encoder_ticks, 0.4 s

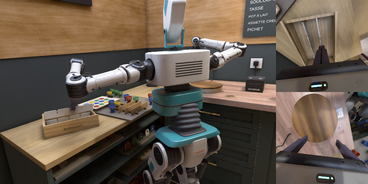R joints 154 79 -132 118 -71 104 -143, 338 -384 213, 0 0 -100, 0 100 0, 128. L joints 116 106 -102 116 -103 107 -78, 275 566 120, -2 21 -98, -100 -9 0, 2. Torso joints 327. Base. Camera -813 595 457, 90 -37 -25, -39 -92 -5
3803,2944,543,3386,1245,3230,420,128,3368,3259,885,3367,875,3270,1160,2,327,0,0,2048

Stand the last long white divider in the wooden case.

3804,2944,543,3386,1245,3230,420,128,3351,3265,867,3367,863,3237,1161,0,327,0,0,2048
